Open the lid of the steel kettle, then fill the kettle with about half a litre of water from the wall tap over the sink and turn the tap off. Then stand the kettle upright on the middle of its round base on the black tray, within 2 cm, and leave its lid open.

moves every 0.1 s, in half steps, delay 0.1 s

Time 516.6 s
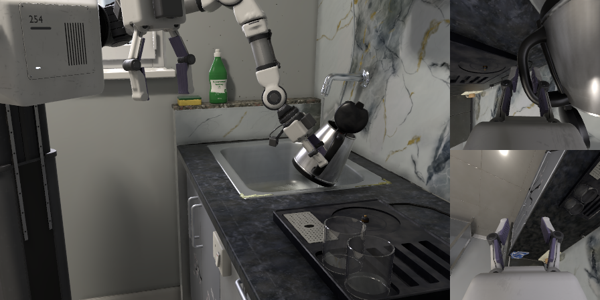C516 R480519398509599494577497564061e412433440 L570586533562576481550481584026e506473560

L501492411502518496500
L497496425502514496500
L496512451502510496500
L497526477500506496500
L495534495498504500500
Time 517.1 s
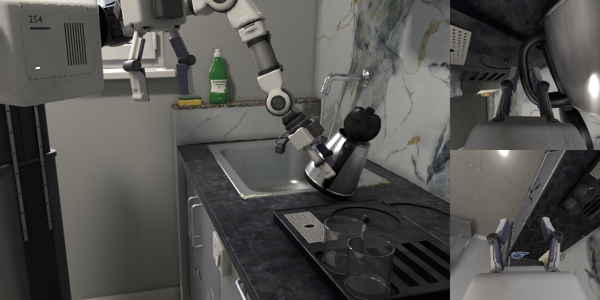C516 R480519398509599494577497564061e412433440 L570587513560576475559480578026e502477546

L496530503496502503500
L499524506492500503500
hold
L500508504500500502508
L498502504
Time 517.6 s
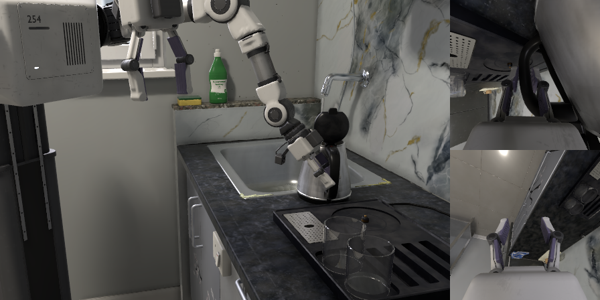C516 R480519398509599494577497564061e412434440 L570593512559574469560484578025e503483546

hold
hold
hold
hold
hold
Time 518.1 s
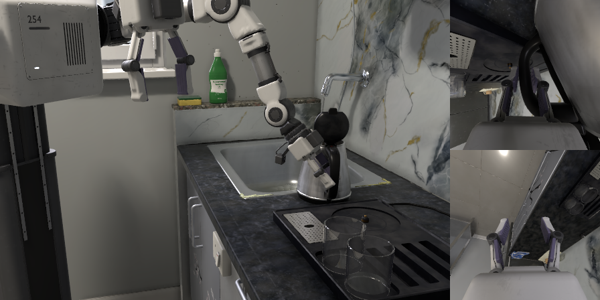C516 R480519398509599494577497564061e412434440 L570593512559575470560484578025e503483546

hold
hold
hold
hold
hold
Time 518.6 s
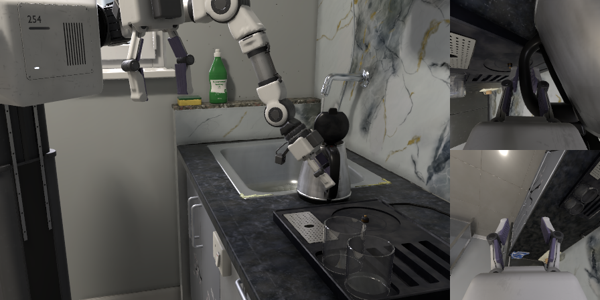C516 R480519398509599494577497564061e412434440 L570593512559575470560484578025e503483546

hold
hold
hold
hold
hold
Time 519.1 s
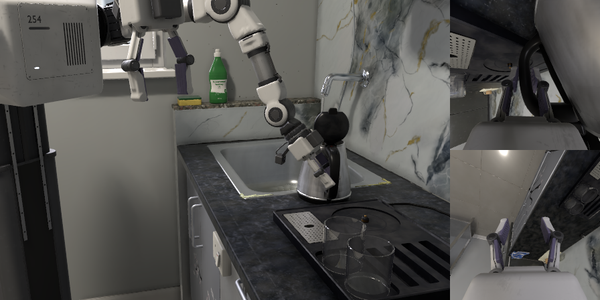C516 R480519398509599494577497564061e412434440 L570593512559575470560484578025e503483546

hold
hold
hold
hold
hold
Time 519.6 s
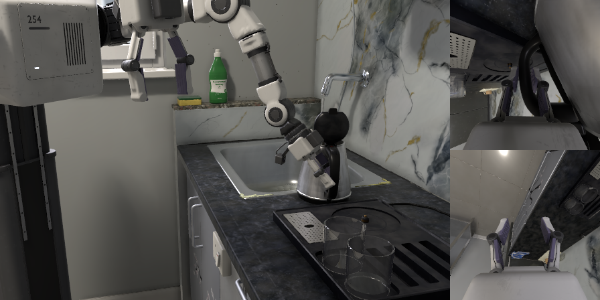C516 R480519398509599494577497564061e412434440 L570593512559575470560484578025e503483546

hold
hold
hold
hold
hold
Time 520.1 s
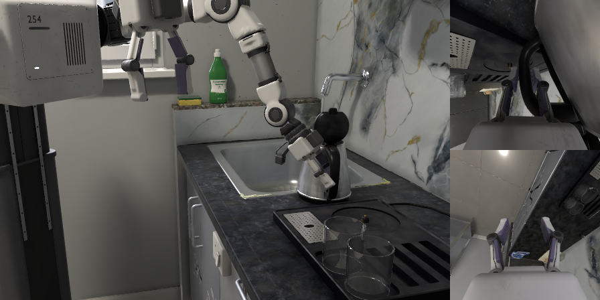C516 R480519398509599494577497564061e412434440 L570593512559575470560484578025e503483546

hold
hold
hold
hold
hold
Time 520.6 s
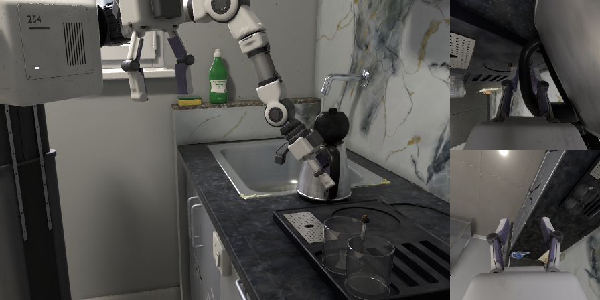C516 R480519398509599494577497564061e412434440 L570593512559575470560484578025e503483546

hold
hold
hold
hold
hold
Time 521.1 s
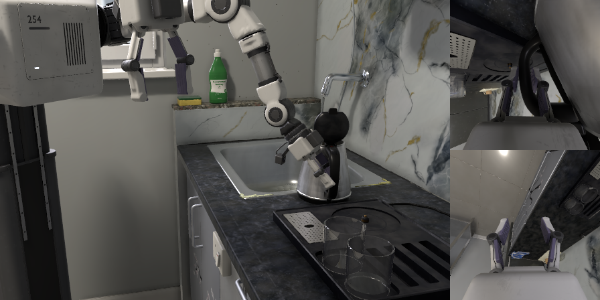C516 R480519398509599494577497564061e412434440 L570593512559575470560484578025e503483546

hold
hold
hold
hold
hold
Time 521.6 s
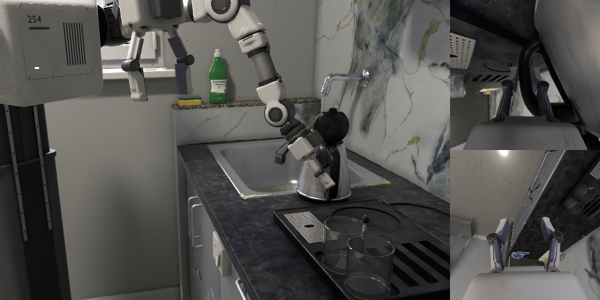C516 R480519398509599494577497564061e412434440 L570593512559575470560484578025e503483546

hold
hold
hold
hold
hold
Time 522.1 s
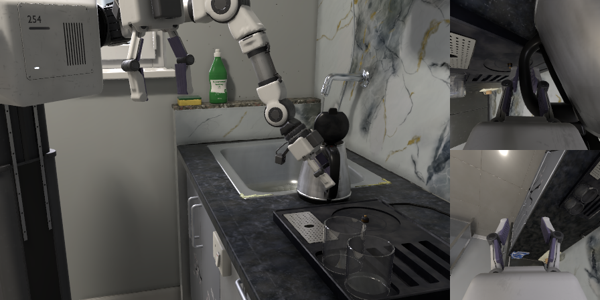C516 R480519398509599494577497564061e412434440 L570593512559575470560484578025e503483546

hold
hold
hold
hold
hold
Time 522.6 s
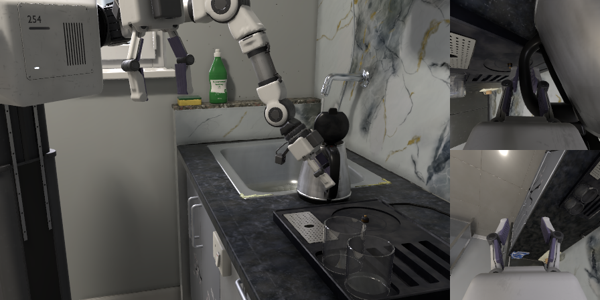C516 R480519398509599494577497564061e412434440 L570593512559575470560484578025e503483546

hold
hold
hold
hold
hold
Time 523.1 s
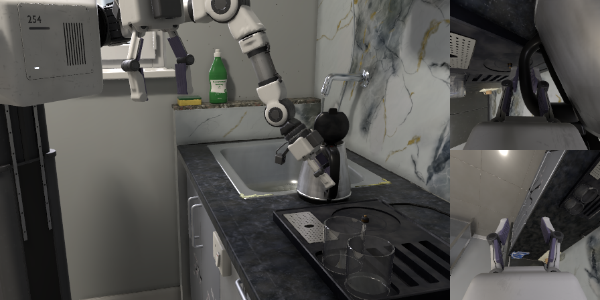C516 R480519398509599494577497564061e412434440 L570593512559575470560484578025e503483546

hold
hold
hold
hold
hold
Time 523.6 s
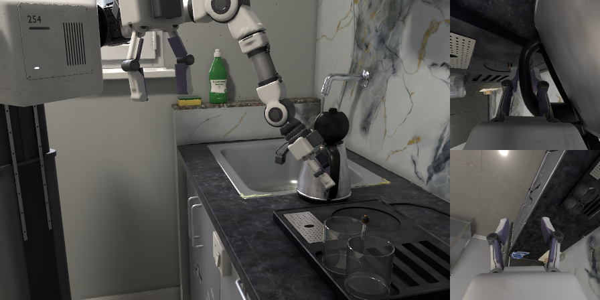C516 R480519398509599494577497564061e412434440 L570593512559575470560484578025e503483546

hold
hold
hold
hold
hold
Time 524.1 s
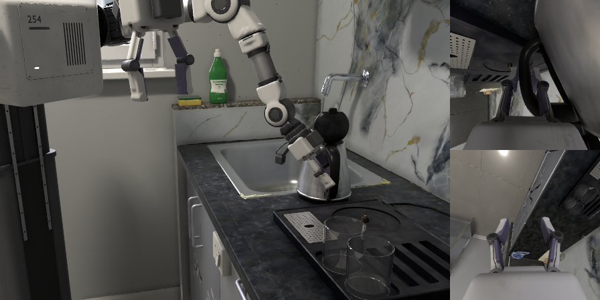C516 R480519398509599494577497564061e412434440 L570593512559575470560484578025e503483546

hold
hold
hold
hold
hold
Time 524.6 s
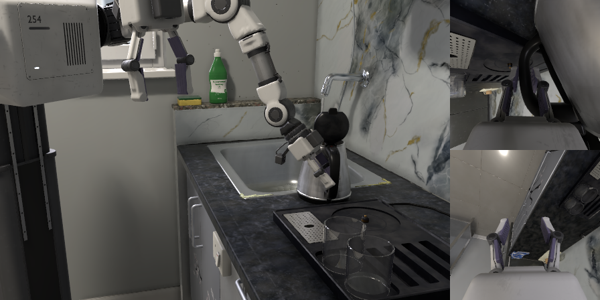C516 R480519398509599494577497564061e412434440 L570593512559575470560484578025e503483546

hold
hold
hold
hold
hold
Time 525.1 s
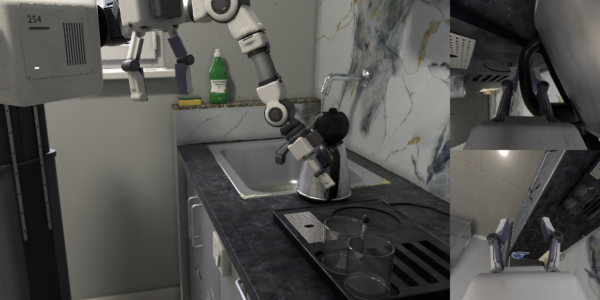C516 R480519398509599494577497564061e412434440 L570593512559575470560484578025e503483546

hold
hold
hold
hold
hold
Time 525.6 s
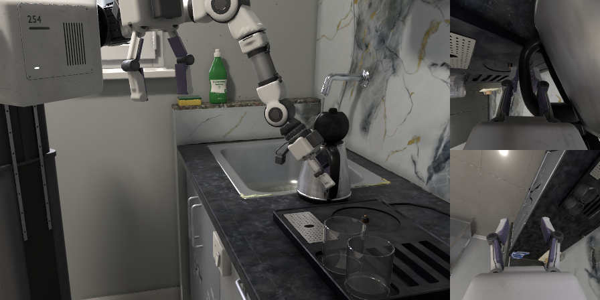C516 R480519398509599494577497564061e412434440 L570593512559575470560484578025e503483546

hold
hold
hold
hold
L498504504502500500517
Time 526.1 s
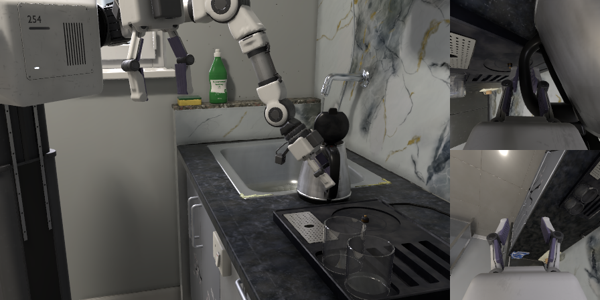C516 R480519398509599494577497564061e412434440 L570593512559575470560484578025e503483546

hold
hold
hold
hold
L496494502498494500500
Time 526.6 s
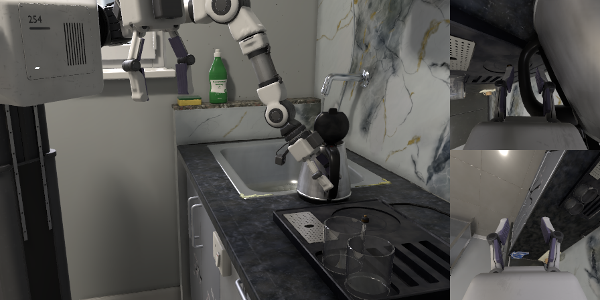C516 R480519398509599494577497564061e412434440 L570594512559575471560484578042e503484546

L494492501496484502500
L488488503494474503500
L475482507492468503503
L450468512492468503500
L429458520492474503504
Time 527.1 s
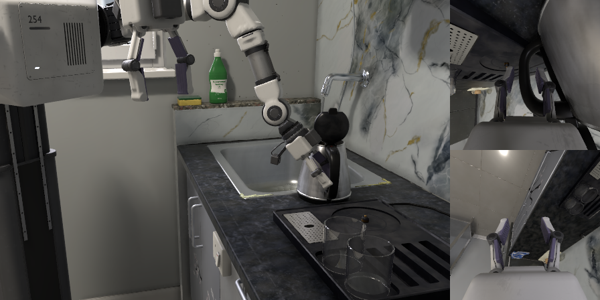C516 R480519398509599494577497564061e412433440 L568592513562575477547488587043e501481543

L412464532494484503500
L407476549
L423486573492500501500
L444488596484500500505
L477490610474500497500
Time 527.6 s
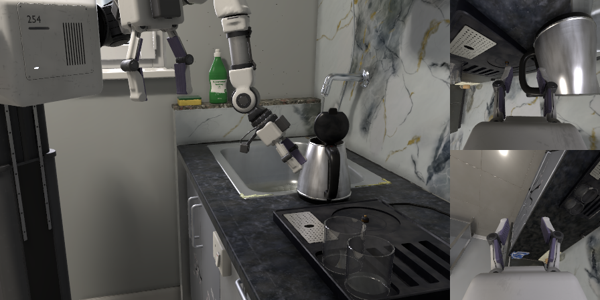C516 R479519398509599494577497564061e412434440 L548584522563575480536494593047e498467544

R500498504498500500500 L506488616469498492500
L528486616465494488500
L541482612466492484504
L547480608470492478500
L548478606475492477500
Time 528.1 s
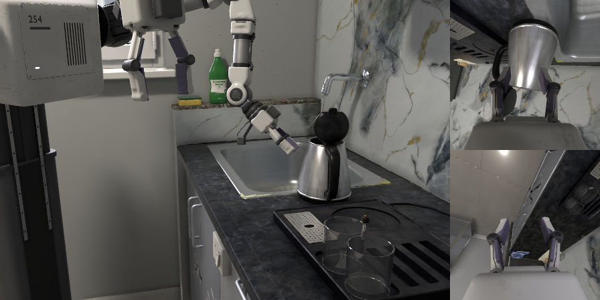C516 R480519398509599494577497564061e412433440 L550581550569563464534516593056e508470587

L545478608479490475500
L543476610481490476505
L541478610485490474500
L539476611489490474500
L533476611491490475500
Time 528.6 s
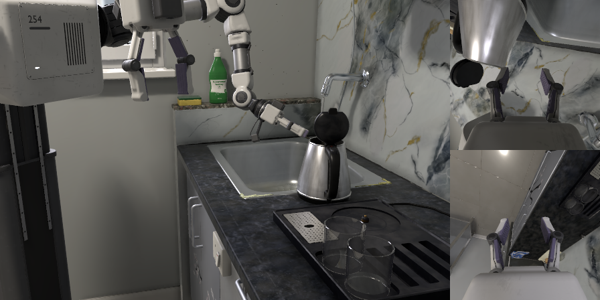C516 R480519398509599494577497564061e412434440 L563576578582540460531527591061e502481623

L531474613493492475504
L528472614495492475500
L528468614497494475500
L527466610499494476503
L529462610501496476505
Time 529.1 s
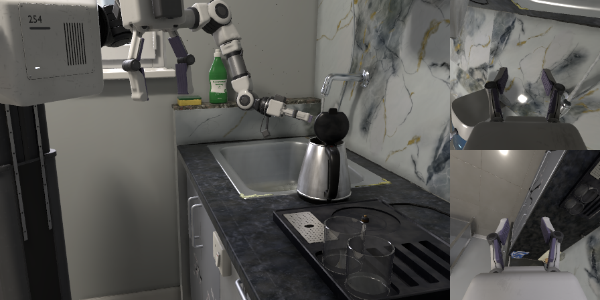C516 R480519398509599494577497564061e412434440 L572571606591519464531525592065e491489643

L532454605503498478500
L535446597504500480500
L537442581504504486500
L537446561505508493500
L536458533506516503500
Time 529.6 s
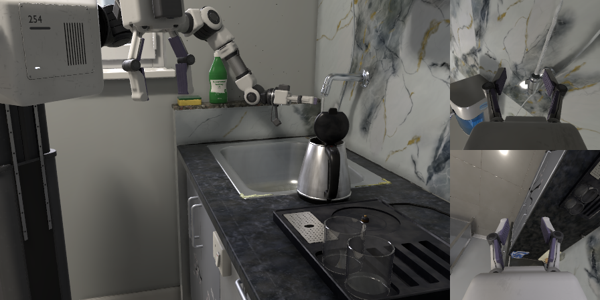C516 R480519398509599494577497564061e413434440 L581560631593504463535518592070e483494652

L535470510505522511503
L531480496504524517500
L527486489504524517496
L520492488503518512500
L511496489501512506500
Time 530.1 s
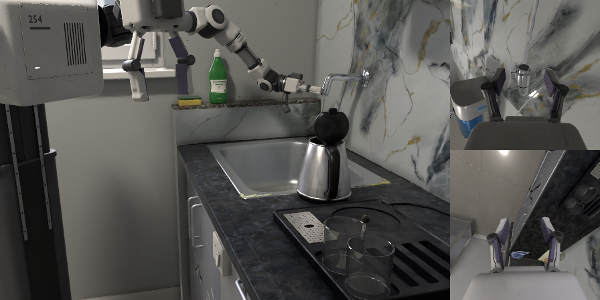C516 R480519398509599493577497564061e413434440 L590554635584514447550518584072e489493645

L503496494
hold
hold
L494496499500500500468
hold
